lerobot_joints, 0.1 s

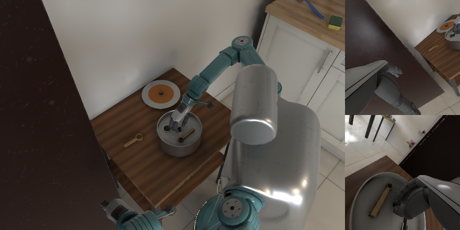R joints 92 66 -93 135 67 -47 17, 411 -157 91, 1 1 -100, 54 84 1, 23, tips 15 27 124, 24 65 125, 7 66 125. L joints 73 96 -20 126 107 -84 17, 386 360 338, 0 0 -100, -94 34 0, 96, tips 15 12 123, 21 -106 124, 4 -106 125. Torso joints 205. Base. Camera 184 527 1116, 22 -57 -79, -93 -36 0
{"right_j1.pos": 91.7, "right_j2.pos": 66.1, "right_j3.pos": -93.2, "right_j4.pos": 135.0, "right_j5.pos": 67.0, "right_j6.pos": -47.2, "right_j7.pos": 16.8, "right_grip.pos": 24, "right_thumb_x.pos": 15.3, "right_thumb_y.pos": 27.3, "right_thumb_z.pos": 124.5, "right_index_x.pos": 24.3, "right_index_y.pos": 64.6, "right_index_z.pos": 125.1, "right_middle_x.pos": 6.6, "right_middle_y.pos": 66.0, "right_middle_z.pos": 125.4, "left_j1.pos": 72.6, "left_j2.pos": 95.7, "left_j3.pos": -20.1, "left_j4.pos": 126.2, "left_j5.pos": 106.6, "left_j6.pos": -83.9, "left_j7.pos": 17.3, "left_grip.pos": 100, "left_thumb_x.pos": 15.2, "left_thumb_y.pos": 12.0, "left_thumb_z.pos": 123.1, "left_index_x.pos": 21.2, "left_index_y.pos": -105.7, "left_index_z.pos": 124.2, "left_middle_x.pos": 4.1, "left_middle_y.pos": -106.2, "left_middle_z.pos": 125.3, "t1.pos": 204.8, "forward.pos": 0.0, "left.pos": 0.0, "turn_left.pos": 0.0}

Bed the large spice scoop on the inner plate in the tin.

{"right_j1.pos": 96.2, "right_j2.pos": 64.1, "right_j3.pos": -93.2, "right_j4.pos": 136.0, "right_j5.pos": 65.3, "right_j6.pos": -51.1, "right_j7.pos": 27.1, "right_grip.pos": 26, "right_thumb_x.pos": 15.5, "right_thumb_y.pos": 25.6, "right_thumb_z.pos": 124.4, "right_index_x.pos": 24.3, "right_index_y.pos": 65.6, "right_index_z.pos": 125.2, "right_middle_x.pos": 6.5, "right_middle_y.pos": 66.9, "right_middle_z.pos": 125.5, "left_j1.pos": 72.6, "left_j2.pos": 95.6, "left_j3.pos": -20.0, "left_j4.pos": 126.1, "left_j5.pos": 106.6, "left_j6.pos": -84.1, "left_j7.pos": 17.3, "left_grip.pos": 100, "left_thumb_x.pos": 15.2, "left_thumb_y.pos": 12.0, "left_thumb_z.pos": 123.1, "left_index_x.pos": 21.2, "left_index_y.pos": -105.7, "left_index_z.pos": 124.2, "left_middle_x.pos": 4.1, "left_middle_y.pos": -106.2, "left_middle_z.pos": 125.3, "t1.pos": 204.4, "forward.pos": 0.0, "left.pos": -0.1, "turn_left.pos": 0.0}
